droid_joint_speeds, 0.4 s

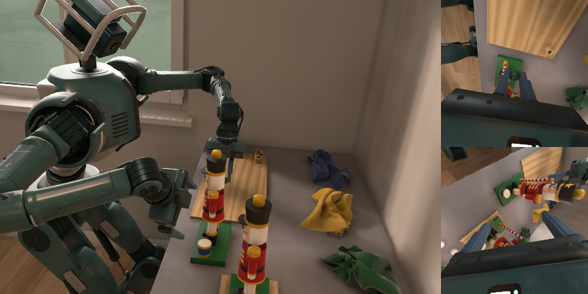R joints 132 100 -126 126 -63 66 -145, 356 -284 978, 26 63 -73, 10 73 67, 110. L joints 90 30 -94 107 92 -77 -14, 417 45 893, 0 -18 -98, 100 0 0, 21. Torso joints 343. Base. Camera 500 -1062 1501, -8 91 -41, 99 11 5

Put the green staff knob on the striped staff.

[0.00, 0.00, 0.00, 0.00, 0.00, 0.00, 0.00, 0.00, 0.30, -0.30, 0.17, -0.02, 0.29, -0.18, 0.30, 0.88, -0.001, 0.000, 0.000, 0.000]
